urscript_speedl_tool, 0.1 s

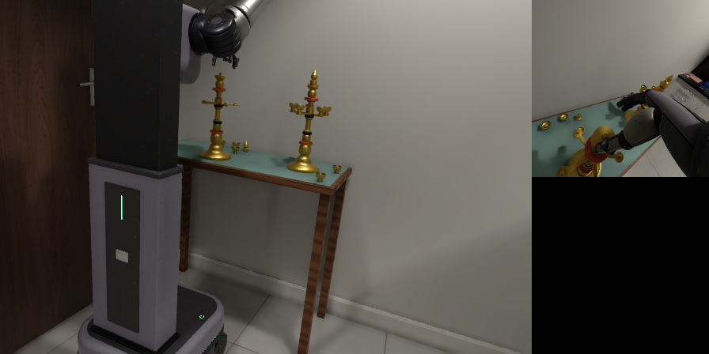R -174 -57 1496, -7 90 43, 99 0 16, 68, tips 13 -2 105, 20 78 106, 5 79 106, -8 34 56. Base. Camera 1089, 2 25 97, 100 -10 0

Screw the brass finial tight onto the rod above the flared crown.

speedl(in_tool([0.083, 0.180, 0.054, 0.29, -0.17, -0.60]), a=5)
rq_move(94)
set_thumb([0.001, 0.014, 0.003])
set_index([-0.001, -0.041, 0.001])
set_middle([0.000, -0.045, 0.000])
set_ring([0.000, 0.000, 0.000])
set_base([0.000, 0.000, 0.00])
